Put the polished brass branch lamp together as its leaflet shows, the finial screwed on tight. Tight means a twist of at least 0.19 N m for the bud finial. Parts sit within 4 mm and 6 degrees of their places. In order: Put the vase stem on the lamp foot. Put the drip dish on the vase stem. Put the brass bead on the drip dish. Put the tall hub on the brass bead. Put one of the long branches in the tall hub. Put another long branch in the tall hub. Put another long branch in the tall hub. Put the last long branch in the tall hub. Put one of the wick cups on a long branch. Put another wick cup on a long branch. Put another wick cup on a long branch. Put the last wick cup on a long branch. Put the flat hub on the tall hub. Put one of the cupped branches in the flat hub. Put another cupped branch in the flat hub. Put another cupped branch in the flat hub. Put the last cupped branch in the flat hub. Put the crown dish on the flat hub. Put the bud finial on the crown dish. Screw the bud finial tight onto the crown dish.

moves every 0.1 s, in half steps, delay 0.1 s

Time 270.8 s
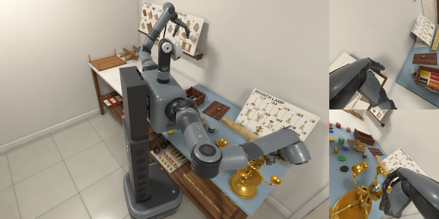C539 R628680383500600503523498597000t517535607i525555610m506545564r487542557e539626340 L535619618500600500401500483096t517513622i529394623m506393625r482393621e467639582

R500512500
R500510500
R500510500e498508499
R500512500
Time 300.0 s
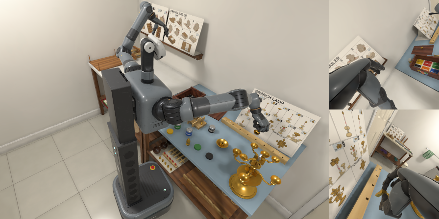C539 R661707462503600501559499420000t517535607i525555609m506545564r486543556e588624422 L495619619500600500404500471096t517513622i529394623m506393625r482393621e431639574

R470374497499442502500e470416412
R469378488499442502500e463432405
R466382476499442502500e456448397
R463396460499446502500
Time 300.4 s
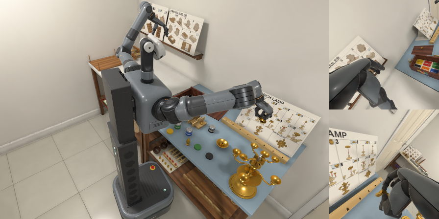C539 R654681460503600501588498453000t517535607i525555609m506545564r486543556e582605402 L494619619500600500404500471096t517513622i529394623m506393625r482393621e431639574

R462414448499450502500
R468438444497458500500
R474460449499468502500
R486482469499484502500
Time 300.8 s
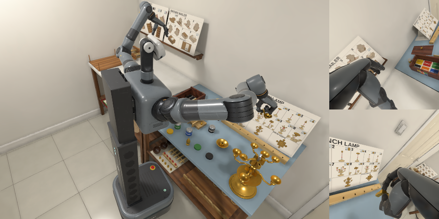C539 R646664450503600501599497485000t517535607i525555609m506545564r486543556e571602379 L494619619500600500404500471096t517513622i529394623m506393625r482393621e431639574

hold
R502500501499500502500
hold
hold
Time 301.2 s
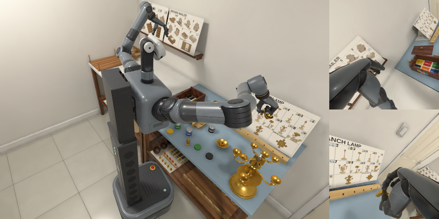C539 R645662447502600500599498490000t516535607i525555609m506545564r486543556e568604373 L495619619500600500404500471096t517513622i529394623m506393625r482393621e431639574

hold
hold
hold
R500500500
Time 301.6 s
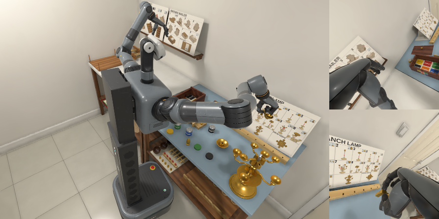C539 R645662447502600500599498490000t516535607i525555609m506545564r486543556e568604374 L494619619500600500404500471096t517513622i529394623m506393625r482393621e431639574

hold
hold
B500500499
B500500491
B500500476
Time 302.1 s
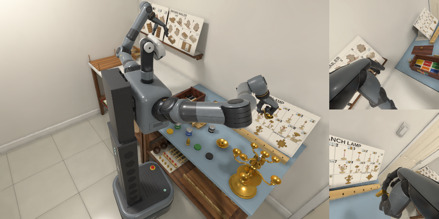C539 R645663447502600500599498490000t516535607i525555609m506545564r486543556e568604374 L495619619500600500404500471096t517513622i529394623m506393625r482393621e431639574

R500498497 L503500500 B500500458
R502500494 L505498497 B500500444
R502502491 B501500435
Rt505518490i499481486 B501500431
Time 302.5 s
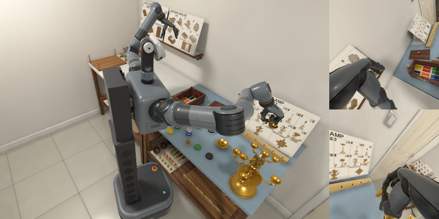C539 R643662424502600500597498477000t516535607i525555609m506545564r486543556e559604364 L517619615500600500401500484096t517513622i529394623m506393625r482393621e445639578

L501500498 B500500431
B500500435
B500500443
B500500455
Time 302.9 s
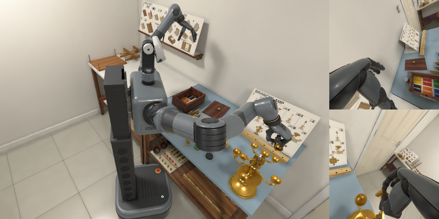C539 R634663390502600500591498458000t517535607i525555610m506545564r486543556e539604348 L549619602500600500400500504096t517513622i529394623m506393625r482393621e471639581

R500498503 L499500502 B500500471
L496500505 B500500488
R501498506 L495502506
hold
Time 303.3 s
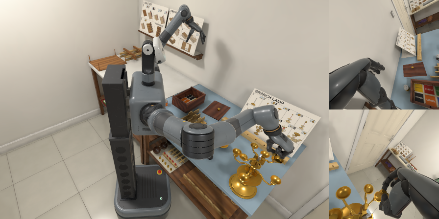C539 R629663378502600500587498451000t517535607i525555610m506545564r486543556e529604341 L560619595500600500401500512096t517513622i529394623m506393625r482393621e484639580

R500498503
hold
L500498497
hold
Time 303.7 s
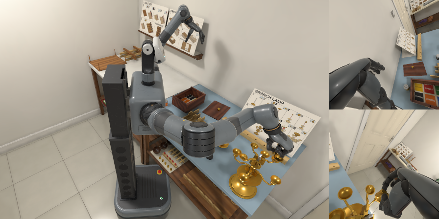C539 R630663379502600500587498451000t517535607i525555610m506545564r486543556e530604342 L559619596500600500401500511096t517513622i529394623m506393625r482393621e484639580

hold
hold
hold
R481502482500488500500
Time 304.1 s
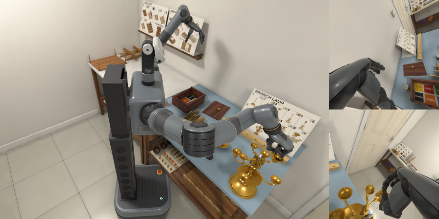C539 R630662379502600500587498451000t517535607i525555610m506545564r486543556e530604342 L559619596500600500401500511096t517513622i529394623m506393625r482393621e484639580

R462508468500476500500
R453528460500470500500
R456548463500472500500
R470558474500482500500
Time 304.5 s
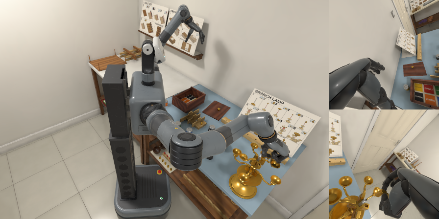C539 R622667373502600500594498467000t517535607i525555610m506545564r486543556e521609335 L559619596500600500401500511096t517513622i529394623m506393625r482393621e484639580

R486554486
R495532496
hold
hold
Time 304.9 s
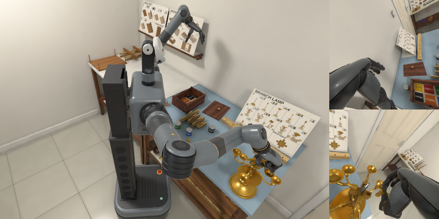C539 R619676370502600500596498472000t517535607i525555610m506545564r486543556e515614332 L560619596500600500401500511096t517513622i529394623m506393625r482393621e484639580

hold
hold
hold
R502500501
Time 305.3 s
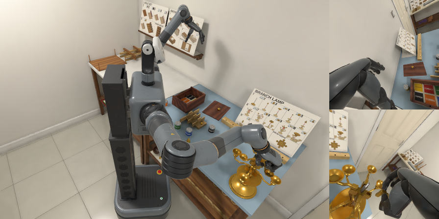C539 R619676370502600500596498472000t517535607i525555610m506545564r486543556e515614332 L559619596500600500401500511096t517513622i529394623m506393625r482393621e484639580

R502500501
R502500501
hold
hold
hold
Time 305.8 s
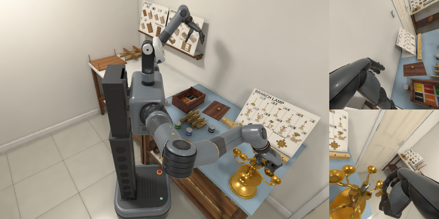C539 R619676370502600500596498472000t517535607i525555610m506545564r486543556e516614332 L559619596500600500401500511096t517513622i529394623m506393625r482393621e484639580

R501506521497494498500
R503510538492488497500
R504510531
R501508511498496499500
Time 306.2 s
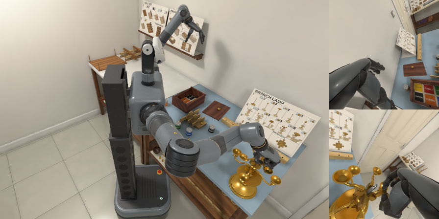C539 R620677375503600497597496477000t517535607i525555610m506545564r486543556e518613333 L559619596500600500401500511096t517513622i529394623m506393625r482393621e484639580

R500506500
R498504499
R498502499
hold
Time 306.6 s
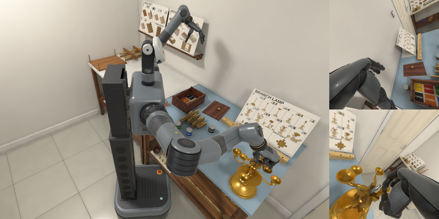C539 R620679376504600497597496478000t517535607i525555610m506545564r486543556e519613333 L559619596500600500401500511096t517513622i529394623m506393625r482393621e484639580

R500500500
hold
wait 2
R500504500
R500508500
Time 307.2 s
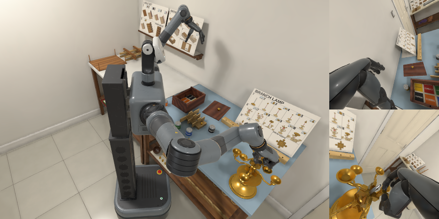C539 R620679376504600497597496478000t517535607i525555610m506545564r486543556e519613333 L559619596500600500401500511096t517513622i529394623m506393625r482393621e484639580

R500510500
R500510500
R500512500
R500512500
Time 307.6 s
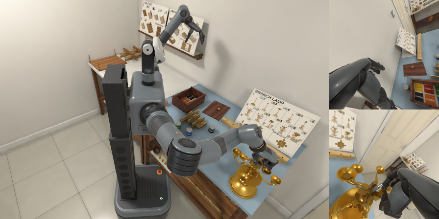C539 R620681376504600497597496478000t517535607i525555610m506545564r486543556e519613333 L559619596500600500401500511096t517513622i529394623m506393625r482393621e484639580

R500510500
R500510500
R500512500
R500508500
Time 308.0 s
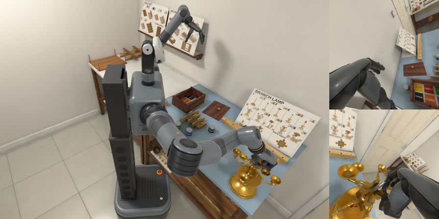C539 R620683376504600497597496478000t517535607i525555610m506545564r486543556e520614333 L559619596500600500401500511096t517513622i529394623m506393625r482393621e484639580

R500500500
hold
hold
hold
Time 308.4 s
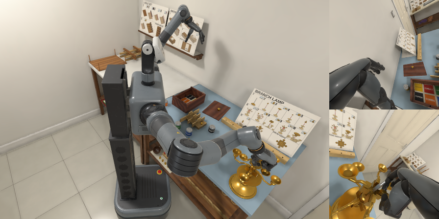C539 R620684376504600497597495478000t517535607i525555609m506545564r486543556e520614333 L559619596500600500401500511096t517513622i529394623m506393625r482393621e484639580

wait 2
Rt504513493i499486490
Rt501504499i500496498
Rt500499500i500501500
Rt500498500
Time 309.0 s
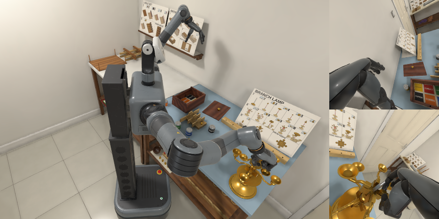C539 R620684376504600497597496478000t517535607i525555609m506545564r486543556e520614333 L559619596500600500401500511096t517513622i529394623m506393625r482393621e484639580

Rt500498500i500502500
Rt500498500i500503500
Rt500495500i500507500m500500502r500499502
Rm500500506r500498506
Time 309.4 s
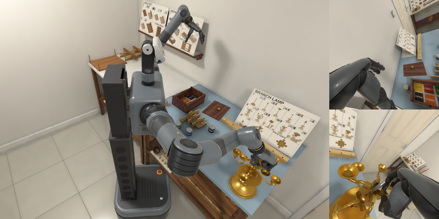C539 R620684376504600497597496478002t517532608i525558610m506545564r486543556e520614333 L559619596500600500401500511096t517513622i529394623m506393625r482393621e484639580

Rt500498500i500503499r500497507
Rt500501500m500500506r500499506
Rm500500505r500500504
Rm500499504r500500503
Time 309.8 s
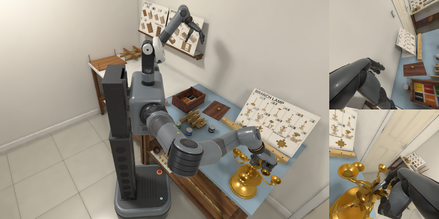C539 R620684376504600497597496478008t517529608i525563609m506544570r487540563e520614333 L559619596500600500401500511096t517513622i529394623m506393625r482393621e484639580

Rm500500503
hold
Rm500500501
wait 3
R498500499
hold
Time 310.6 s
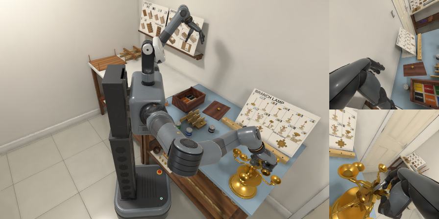C539 R620684376504600497597496478007t517530608i525563609m506544575r487540566e520614333 L559619596500600500401500511096t517513622i529394623m506393625r482393621e484639580

hold
R500496500
R499478494
R497458490
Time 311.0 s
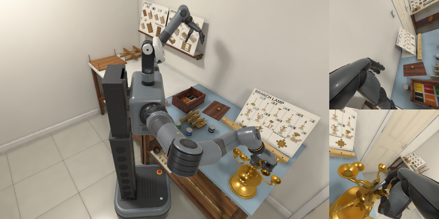C539 R620683376504600497597496478007t517530608i525563609m506544575r487540566e520614333 L559619596500600500401500511096t517513622i529394623m506393625r482393621e484639580

R496448486
R496450486
R498470493
R500490497
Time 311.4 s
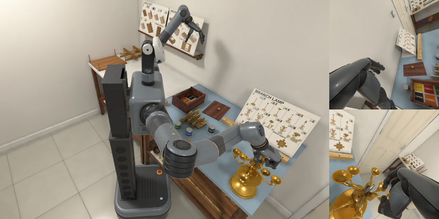C539 R619674373504600497597495478007t517530608i525563609m506544575r487540566e516614332 L559619596500600500401500511096t517513622i529394623m506393625r482393621e484639580

hold
hold
Ri500500501
Rt500497504i500505506m500500504
Rt499486512i501518514m500505521
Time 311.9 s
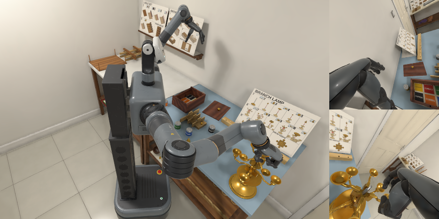C539 R619672373504600497597496478007t517530608i525563609m506544575r487540566e515614332 L559619596500600500401500511096t517513622i529394623m506393625r482393621e484639580

Rt500472515i503533514m500527541
Rt501468510i503533507m500552542
Rt501473502i502523500m500551525
Rm500536507
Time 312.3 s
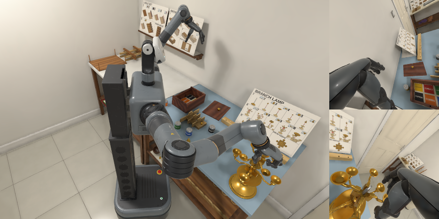C539 R619672373504600497597496478063t517503623i528596625m506570618r487540566e515614332 L559619596500600500401500511096t517513622i529394623m506393625r482393621e484639580

Rt500492499m500517500
hold
hold
hold
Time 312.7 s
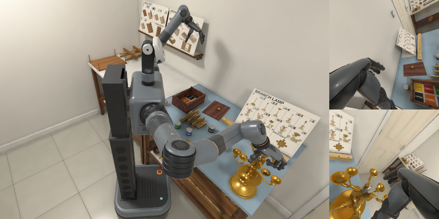C539 R619672373504600497597496478096t517487622i529606624m506606625r487540566e515614332 L559619596500600500401500511096t517513622i529394623m506393625r482393621e484639580

R501480521t500504502i500496501m500496500
R501462547t500508502i500498500m500499500
R501468580t500511503i500497501m500497500r500501498
R500490607t500501501m500498500r500500501
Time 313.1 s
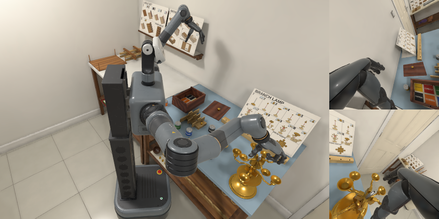C539 R619667379504600497597495478095t517492623i529603624m506605625r487540566e517612333 L559619596500600500401500511096t517513622i529394623m506393625r482393621e484639580

R499516621500502500500t500502501i500496501r500500501
R496534624502504501500t500496499i500499500
R495546623502506501500
R494552620502506501500e586484575
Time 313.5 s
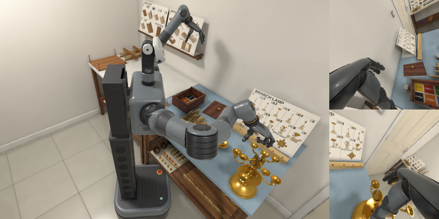C539 R619672405503600497597496476092t517494624i528600625m506603625r487540567e533606342 L559619596500600500401500511096t517513622i529394623m506393625r482393621e484639580

R490560617502506501500i500501500e581492581
R485568610502506501500e576504585
R475578600503506500500e568516579
R466588588503506502500e562528577
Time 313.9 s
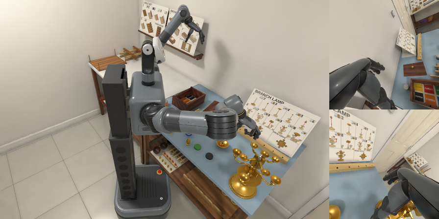C539 R618683427502600497596497471094t517492623i529602625m506603625r487540567e551605359 L559619596500600500401500511096t517513622i529394623m506393625r482393621e484639580

R458598569503506502500e554540568
R454606553502506501500e547552560
R459608536503506500500e539556551
R467604525503506500500e532560543
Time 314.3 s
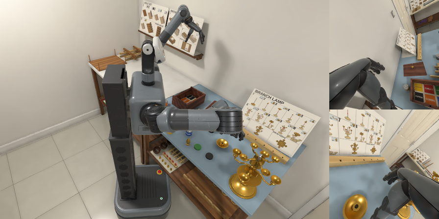C539 R608707445500600499594499466094t517492623i529602625m506603625r487540567e563613375 L559619596500600500401500511096t517513622i529394623m506393625r482393621e484639580

R479588517e524556531
R489570507502502501500e515544522
R496540502e507522511
hold
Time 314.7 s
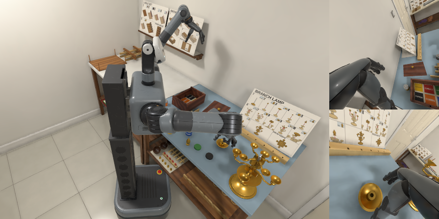C539 R604724448500600500593500463094t517492623i529602625m506603625r487540567e569625382 L559619596500600500401500511096t517513622i529394623m506393625r482393621e484639580

hold
hold
R505514517
R511528529
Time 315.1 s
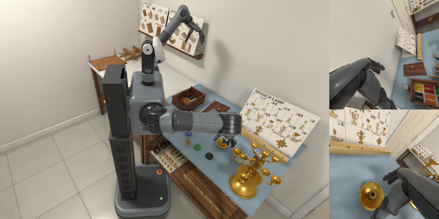C539 R604726448500600500593500463094t517492623i529602625m506603625r487540567e569625383 L559619596500600500401500511096t517513622i529394623m506393625r482393621e484639580

R509532525
R504530511
R500530500
R500528497
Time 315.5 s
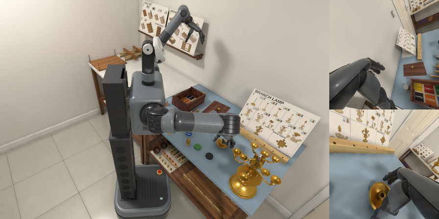C539 R606732452500600500593500463094t517492623i529602625m506603625r487540567e571631388 L559619597500600500401500511096t517513622i529394623m506393625r482393621e484639580

R498518499
hold
hold
R500500500500498500500t500503500i500497500m500498500
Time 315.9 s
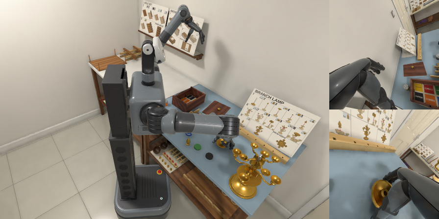C539 R606736452500600500593500463094t517492623i529602625m506603625r487540567e571634388 L559619596500600500401500511096t517513622i529394623m506393625r482393621e484639580

Rt500509500i499492500m500492500
Rt500512500i499489500m500488500
Rt500511500i499490500m500488500
Rt500498500i499490500m500488500
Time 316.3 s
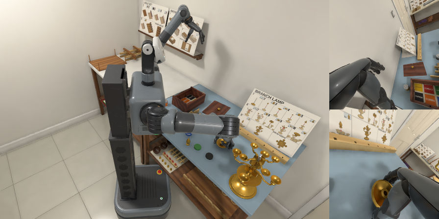C539 R606736452500600500593500464074t517502624i528591625m506593625r487540567e571634388 L559619596500600500401500511096t517513622i529394623m506393625r482393621e484639580

Ri500501500m500488500
Rt500506500i500501500m500499500
Rt500518500i500496500m500499499r500500498
Rt501526499i499490500m500496499r500500497
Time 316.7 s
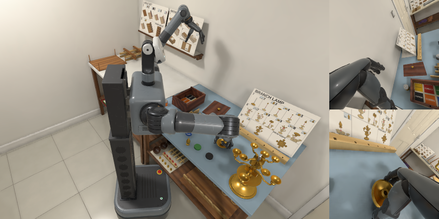C539 R606736452500600500593500464067t517503624i527589625m506583625r487540567e571634388 L559619596500600500401500511096t517513622i529394623m506393625r482393621e484639580

Rt501524498i499488500m500493499r500500497
Rt502524497i499484499m500490498r500500497
R500498500i499483499r500500497
Rr500500497
Ri499485500r500500497
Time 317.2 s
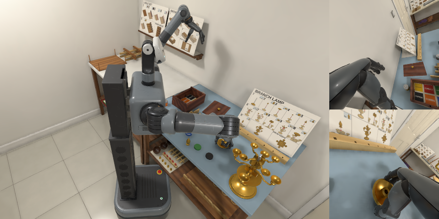C539 R606736452500600500593500464059t516509623i527588624m506581624r487540562e571634388 L559619596500600500401500511096t517513622i529394623m506393625r482393621e484639580

hold
Ri499486500m500493499r500501497
hold
R500496500
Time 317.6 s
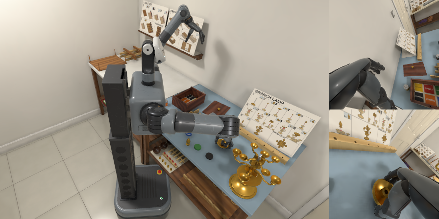C539 R606736452500600500593500464059t516509623i527588624m506581624r487541559e571634388 L559619596500600500401500511096t517513622i529394623m506393625r482393621e484639580

Rt503523498r500501499
hold
hold
R500480500e498480499
R500462500e497468495
